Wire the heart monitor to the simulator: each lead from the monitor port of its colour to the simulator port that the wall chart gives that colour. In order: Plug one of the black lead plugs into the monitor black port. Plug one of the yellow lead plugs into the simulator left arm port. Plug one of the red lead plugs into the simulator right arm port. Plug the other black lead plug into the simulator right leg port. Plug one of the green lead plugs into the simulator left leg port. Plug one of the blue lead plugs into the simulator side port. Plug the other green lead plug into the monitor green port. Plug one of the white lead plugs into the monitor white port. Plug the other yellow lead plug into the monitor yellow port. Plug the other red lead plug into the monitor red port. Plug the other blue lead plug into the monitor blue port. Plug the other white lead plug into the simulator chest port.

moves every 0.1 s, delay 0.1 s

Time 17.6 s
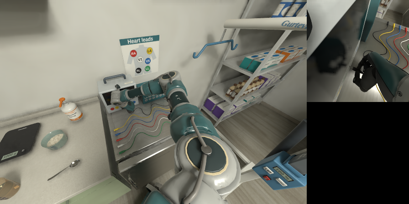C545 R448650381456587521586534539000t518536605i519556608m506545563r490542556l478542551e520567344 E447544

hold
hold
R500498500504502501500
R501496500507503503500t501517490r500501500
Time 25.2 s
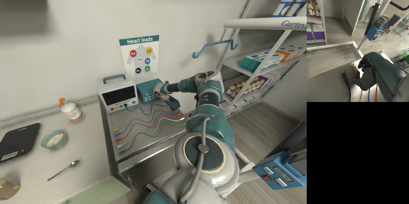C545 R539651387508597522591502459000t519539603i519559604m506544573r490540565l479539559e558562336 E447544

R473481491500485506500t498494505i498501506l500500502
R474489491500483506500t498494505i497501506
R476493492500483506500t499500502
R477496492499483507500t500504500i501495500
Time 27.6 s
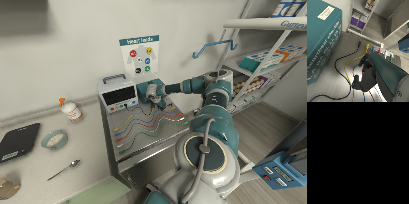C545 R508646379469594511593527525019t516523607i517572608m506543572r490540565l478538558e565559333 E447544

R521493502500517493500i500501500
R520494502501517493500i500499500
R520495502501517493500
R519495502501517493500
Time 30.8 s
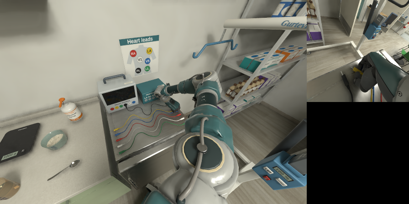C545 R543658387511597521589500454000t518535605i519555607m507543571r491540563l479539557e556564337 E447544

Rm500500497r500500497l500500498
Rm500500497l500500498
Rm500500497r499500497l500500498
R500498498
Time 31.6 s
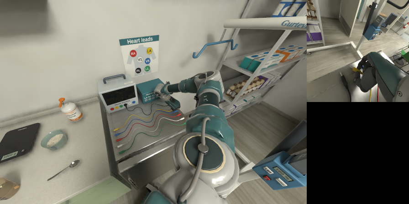C545 R542652386511597521589500454000t517536606i519555608m507544565r491540558l479540553e558562336 E447544

R472475492500486505500
R472484492500484506500
R474491492500483506500r500501499l500501499
R475494492500483507500
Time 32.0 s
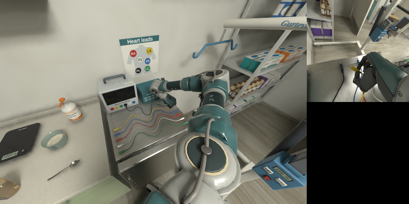C545 R530644384499598522596507473000t518535606i519555608m507545563r490541557l478541552e563560334 E447544

R476497492499483507500
R478498492499482507500r500502499
R478499492500482507500
R478499492500483507500
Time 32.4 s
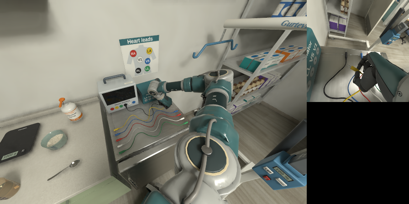C545 R518643381482597518598518501000t518535606i519555608m507545563r490543556l478542551e566559333 E447544

R477500493500483507500
R476501493500482506500
R475504494499482506500
R473506494499483507500
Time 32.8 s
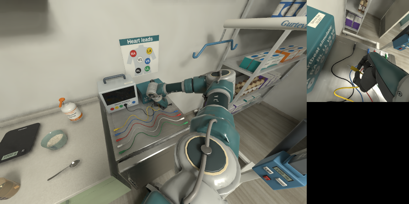C545 R508644378470595511593527526000t518535606i519555608m507545563r490543556l478542551e566559333 E447544

R472510496500485507500
R473512497500487506500
R482509499500491503500
R494503499
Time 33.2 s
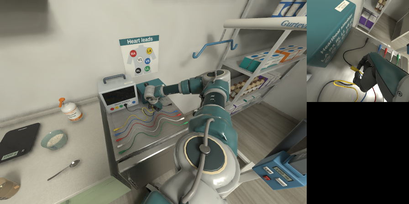C545 R497648378461592504585534541000t518535606i519555608m507545563r490543556l478542551e563560334 E447544

hold
Ri504481485
hold
hold
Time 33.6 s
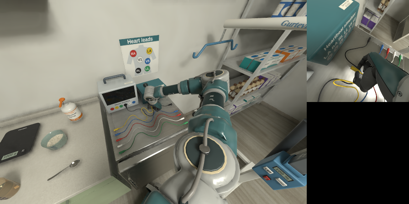C545 R497648378461592504584534543000t518535606i519555608m507545563r490543556l478542551e563560334 E447544

hold
R492499514500498500500
R485499528501496501500e482500510
R483500532501496501500
R486499527
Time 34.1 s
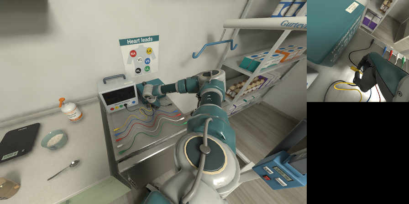C545 R494648383460592503583534545000t518535606i519555608m507545563r490543556l478542551e559561337 E447544

R492499517
R496498509
hold
R499498500
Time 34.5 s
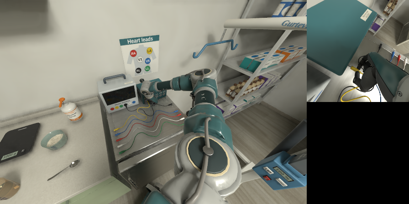C545 R490648392460592502582534546000t518535606i519555608m507545563r490543556l478542551e553561339 E447544

hold
hold
hold
R498498502499503499500
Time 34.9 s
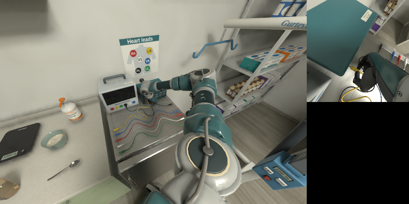C545 R490648392460592503582534546000t518535606i519555608m507545563r490543556l478542551e553561339 E447544

R495498506498506499500t501517490
R494498508499505499500
R495499508t502516491i504482486
R496499506
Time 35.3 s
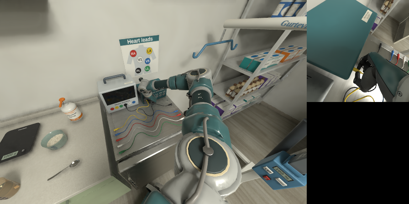C545 R488648395462592503585534541000t517536606i519555608m507545563r490543556l478542551e549561341 E447544

R497499504
Rt503515492
hold
R498498502t502512494i503486490
R499498500t501504498i501495497
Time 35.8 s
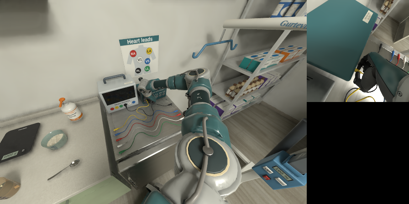C545 R488648396462592503585534541000t517535606i519555608m507545563r490543556l478542551e548562341 E447544

R500498497t500499500i500501500
hold
R500497496t500498500i500502500
R503487492t500497500i500502500
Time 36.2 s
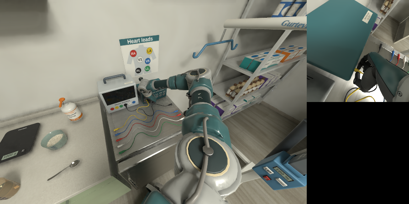C545 R488648394462592503585534541002t517534606i519557608m507545563r490543556l478542551e549561340 E447544

R508476485500501500500t500493501i499506499m500500502r500499501l500499501
R519475477500503499500t499490501i498513498m500499506r500499502l500500503
R530483471500505498500t499488501i498515499m500498507r500498506l500499504
R536491473500509496500t500492501i499510500m500499507r500499504l501497504
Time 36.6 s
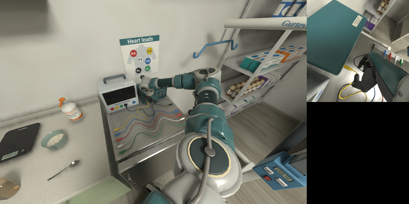C545 R496639387463593505587533538018t516524607i517570607m507543568r490542558l478542553e560559336 E447544

R537497478501514494500t500497500m500500505r500498507l501498505
R535500483501516493500m500501504r500499505l500500503
R532501485501516493500t500500499l500500503
R530501486501516493500r500500502
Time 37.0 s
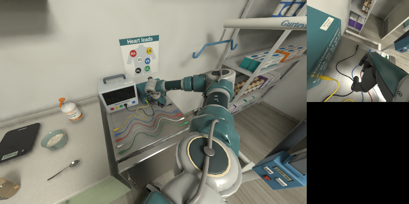C545 R509639380472595512594525522023t516521607i517573608m507543573r490540565l478540558e566558333 E447544

R529501487501517493500
R528501488501517493500l501500501
R528501488501517493500
R529502488501516493500
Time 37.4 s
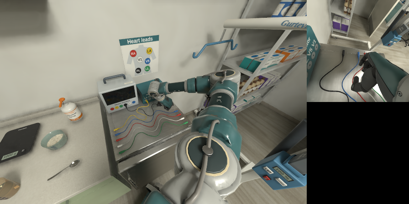C545 R521639375485597519599515498023t516520606i517573608m507544574r490540566l479539559e569558331 E447544

R530503487501516493500
R532506487501517493500
R533508486501517493500
R532512487501514494500
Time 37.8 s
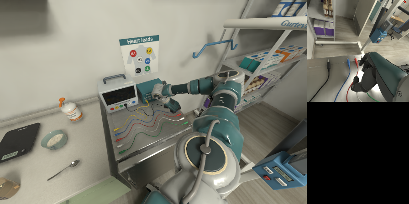C545 R535641371500597523597506475023t516520606i517573608m507544574r490540566l479539560e572558329 E447544

R529514488500511495500
R518510492500507497500
hold
R500500499
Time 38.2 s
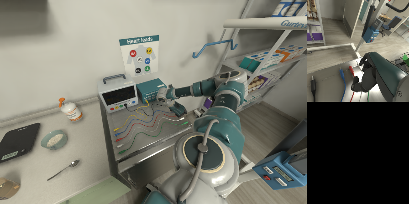C545 R545646367509597523592500462023t516520606i517573608m507544574r490540566l479539560e573557327 E447544

hold
R501501500t500503500i500497500
R509512504500501500500t501505500i501495500
R516523507500502500500
R514527506500502499500i501495500
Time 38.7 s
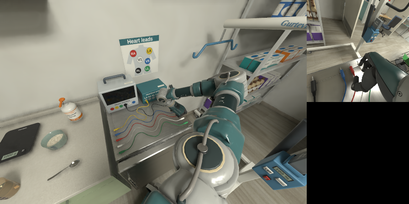C545 R547650368509597523592500461018t517523606i517570608m507544574r490540566l479539560e572558328 E447544

R506522502t500502500i500495500
R501513499500500500500i500495500
Rt500502500i500495500
Rt501503500i501495500
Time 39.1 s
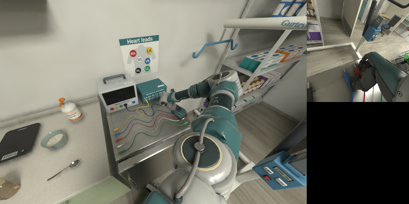C545 R550657370510597522591499460013t517526606i518565608m507544574r490540566l479539560e570559330 E447544

Rt501504500i501495500
Rt500504500i500495500
R500499499t500504500i500495500
Rt500504500i500495500
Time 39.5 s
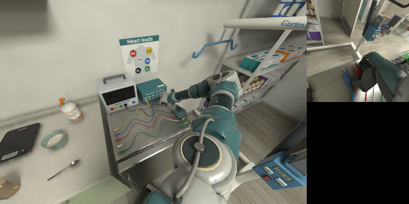C545 R550657370510597522591500460007t518530606i518559608m507544574r490540566l479539560e570559330 E447544

Rt500502498i500497498
Rt501510495i502491494m500500498r500500498l500500498
Rt502517490i503485488m500500497r500500497
Rt503518490i504484489m500500497l501500497
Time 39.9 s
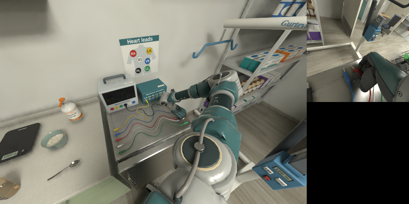C545 R550657370510597522591500460001t517533605i519555607m507544573r490540566l479539559e570559330 E447544

Rt503519490i504482488m500500497r500500497
Ri503481488m500500497r500500497l501500498
Ri504481487m500500497l500500498
R500498499t502518489m500500497r500500497l500500498
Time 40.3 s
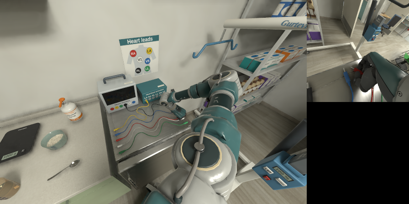C545 R550657370510597522591500460000t518535606i519555608m507544569r490540562l479539556e570559330 E447544

R500490499
R498480499m500500497r500500497l500501498
R488472501500496502500
R478470504500491503500m500500497r500501498l500501498
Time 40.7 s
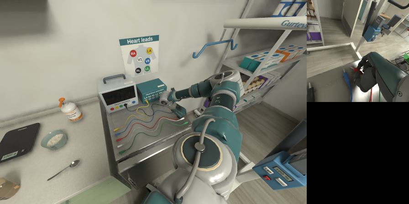C545 R549654370510597522592500460000t518535606i519555608m507544566r491540559l479540554e571558329 E447544

R472475506500487505500
R472484506499485506500
R473490506499484507500m500501499r499501499l500501499
R474494505500483506500
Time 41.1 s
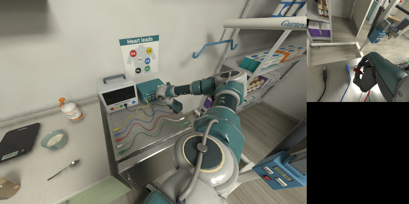C545 R539644372500598522597506475000t518535606i519555608m507544563r491541557l479541552e573557328 E447544

R475496504500483506500
R476498504499483507500r500502499
R476499504499484507500
R477500504500484507500
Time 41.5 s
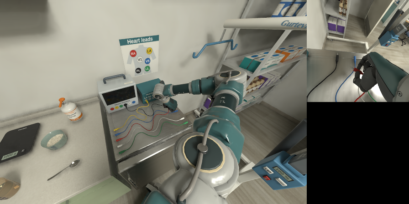C545 R528642375485597519599515499000t518535606i519555608m507545563r490542556l478542551e573557328 E447544

R476501504500483507500
R475502505499483507500
R474504506499484507500
R473507507500484507500
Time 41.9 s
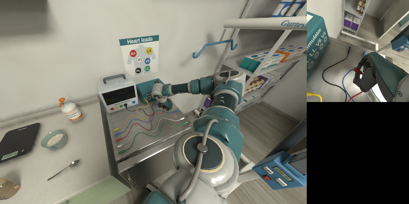C545 R517643377472595513594525522000t518535606i519555608m507545563r490543556l478542551e572557329 E447544

R473510509500485506500
R476511509500488505500
R485507505500493503500
R495502501
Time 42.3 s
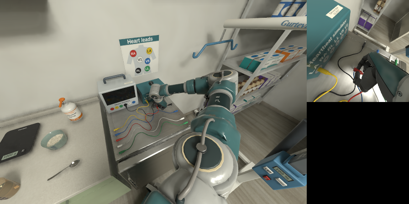C545 R505647381462592505585533541000t518535606i519555608m507545563r490543556l478542551e567559332 E447544

hold
hold
R493499516501499501500
R485500533501498501500
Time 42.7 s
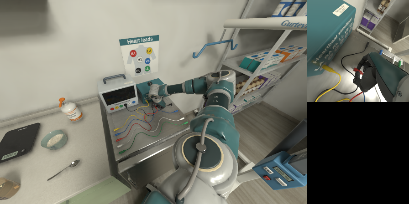C545 R504648381461592504584534543000t518535606i519555608m507545563r490543556l478542551e567559332 E447544

R481500538501498501500
R484500531e476504512
R490498520e481501509
R495497511
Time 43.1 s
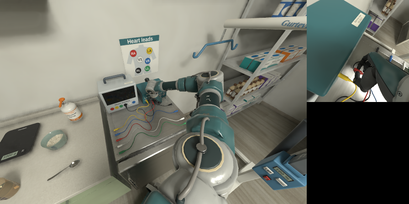C545 R498648395460591503582535545000t518535606i519555608m507545563r490543556l478542551e558562336 E447544

R499499503501500500500
Rt503518489i504481485
hold
hold
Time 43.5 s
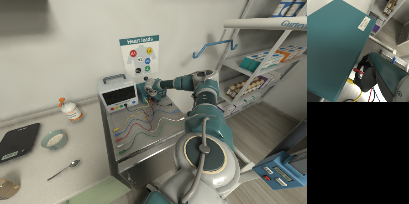C545 R496648399460591504582534546000t517535606i519555608m507545563r490543556l478542551e555562338 E447544

hold
hold
hold
hold
R498498502499503499500
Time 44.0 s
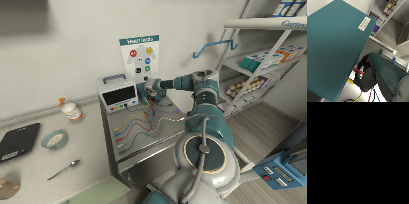C545 R496648399460591504582534546000t517535606i519555608m507545563r490543556l478542551e555562338 E447544

R496498505498506499500t504517490i504482486
R494498508
R495499509500502500500
Rt504516491i504483487
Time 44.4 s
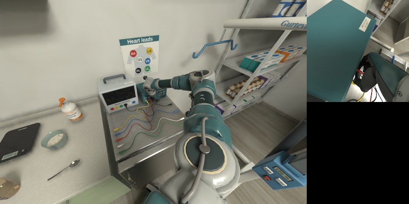C545 R495648401461592504585534541000t517535606i519555608m507545563r490543556l478542551e552563340 E447544

hold
hold
hold
R500498500t502508496i502491494
R501498498t500500499i500499500
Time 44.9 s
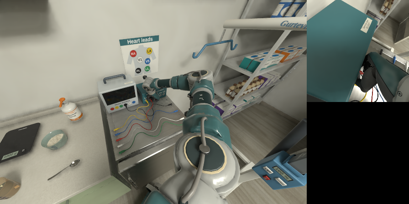C545 R495648402461592505585534540000t516535606i519555608m507545563r490543556l478542551e550563340 E447544

Rt500499500i500501500
R501497497t500498500i500502500
R503487492t500498500i500502500
R506476486500501500500t500497500i499503500
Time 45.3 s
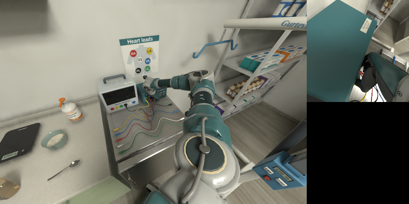C545 R495648401461592505585534540002t516533606i519557608m507545563r490543556l478542551e553562339 E447544

R513475480500505498500t500492501i498510499m500499504r500499504l500499501
R519483479500511496500t500487500i498515499m500499506l500498505
R522491484500514494500t500490500i498513499m499500507r500498507l500499504
R522496491500516494500i499508500m499500506l500499503
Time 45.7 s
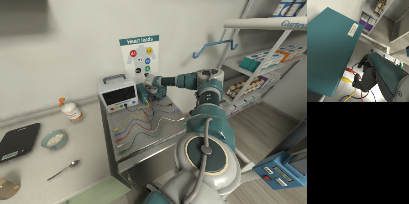C545 R500640395464593508589531534014t516526607i517566608m507544566r490542559l478541553e559560337 E447544

R521499496500517494500m500500505r500500503l500500502
R520500498500517494500i500501500m500499504r500500502
R518500499500516493500r500500502l501500502
R518500499501516493500m500500501
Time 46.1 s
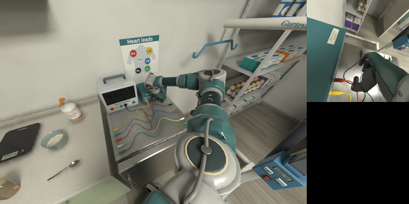C545 R509639393475596516597523512023t516520606i516574608m506544573r490541564l478540556e559560336 E447544

R518501500501516493500l500500502
R518501500500517494500r500499501l500500502
R518502500500517494500
R519503500501517493500
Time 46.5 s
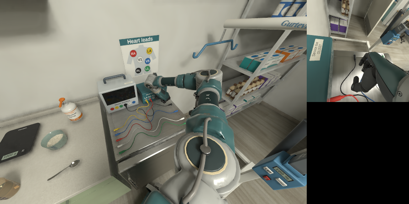C545 R517639394489597521598514489023t516520606i517574608m506543574r490541565l478540559e557561337 E447544

R520505500501516493500l501499500
R520507500500516494500
R521512500500516494500
R519515500501514495500
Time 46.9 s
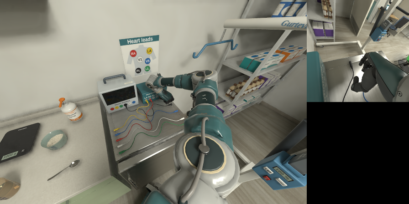C545 R526642394503597522594505465023t516520606i517574608m506544574r490540566l479539559e554562338 E447544

R512510499501508496500
hold
R500499498
hold
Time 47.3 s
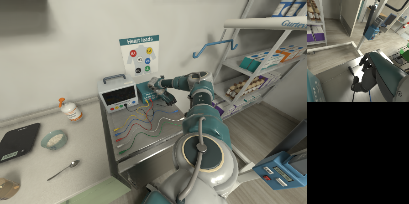C545 R532646394512597522588500453023t516520606i517574608m506544574r490540566l479539559e551564339 E447544

R501501500t500503500i500497500
R510512504t501505500i501495500
R518524507499500501500
R516527506i501495500e489508503
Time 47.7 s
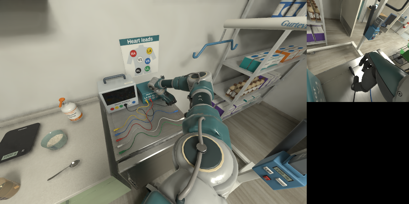C545 R533648395512597522589500454020t516522606i517571608m506544574r490540566l479539559e550565340 E447544

R507523502t500502500i500495500
R500512499501500500500i500495500
R500504498t500502500i500495500
Rt501503500i501495500
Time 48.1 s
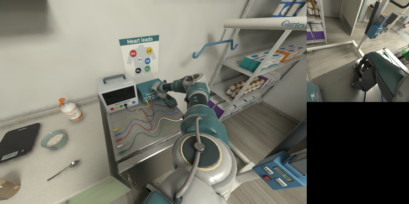C545 R537658397511597521588500453013t517526606i517565608m506544574r490540566l479539559e547568340 E447544

Rt501504500i501495500
Rt500504500i500495500
Rt500504500i500495500
Rt500504500i501495500
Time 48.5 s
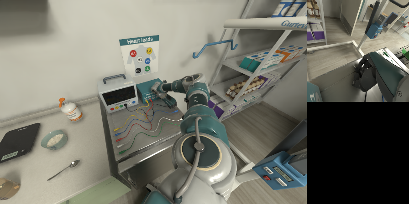C545 R537658397511597521588500453007t518530606i518560608m506544574r490540566l479539559e547568340 E447544

Rt500499500i500499500
Rt501506497i502493496m500500499r500501499l500501499
Rt502514492i503487491m500500497r500500497l500500498
Rt503520488i504483487l501500497
